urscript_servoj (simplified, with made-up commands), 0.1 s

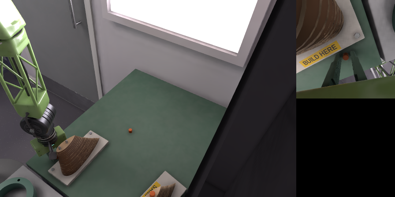R joints 14 37 144 -5 -1 44, 538 -118 5, 0 0 -100, -80 -60 0, 28. Torso joints 605. Camera 816 -636 827, 11 71 -70, 99 -11 4
servoj([0.2431, 0.6475, 2.5095, -0.0830, -0.0164, 0.7707])
rq_move(188)
set_torso([0.605])

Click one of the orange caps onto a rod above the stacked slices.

servoj([0.2413, 0.6583, 2.5117, 0.0243, -0.0307, 0.6660])
